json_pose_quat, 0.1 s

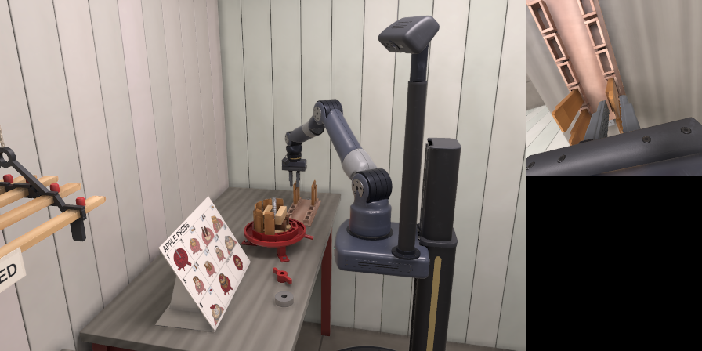R 430 -466 120, 0 0 -100, 100 -1 0, 20. Base. Camera 20 1513 817, 26 -92 -31, -96 -26 -3
{"arm": {"position": [0.430, -0.466, 0.120], "rotation": [0.001, 0.709, 0.705, 0.001], "gripper": 0.020}, "base": [0.000, 0.000, 0.000]}

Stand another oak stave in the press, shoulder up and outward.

{"arm": {"position": [0.430, -0.466, 0.117]}}
